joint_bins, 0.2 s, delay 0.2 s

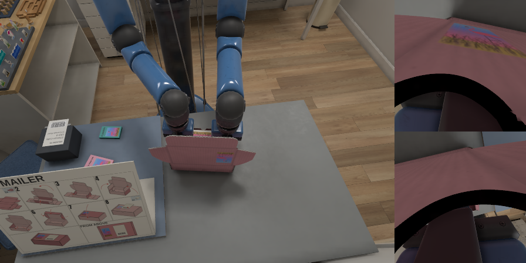R joints -25 16 80 -1 -97 36, 492 -23 99, -1 -2 -100, -19 -98 2, 0. L joints -12 16 82 -1 -97 0, 523 130 100, 0 2 -100, -19 -98 -2, 0. Torso joints 796. Base. Camera 843 8 761, -50 4 -86, 13 99 -2

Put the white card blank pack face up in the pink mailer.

128 129 114 128 141 128 1 128 129 114 128 141 128 1 128 128 128 128
